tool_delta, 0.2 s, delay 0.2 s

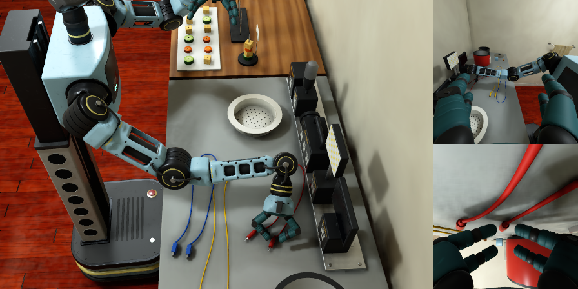R 153 1103 560, -14 65 -75, 98 -1 -19, 23, tips 19 -19 109, 19 20 109, -19 20 109, -19 -20 109. L -14 742 1111, -8 22 -97, -99 -11 6, 112, tips 19 66 131, 19 -66 131, -19 -66 131, -19 66 131. Base. Camera 1981, 0 77 64, 100 0 0

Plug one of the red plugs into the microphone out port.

R504500504500499500501t500500500i500500500m500500500r500500500 L500500500
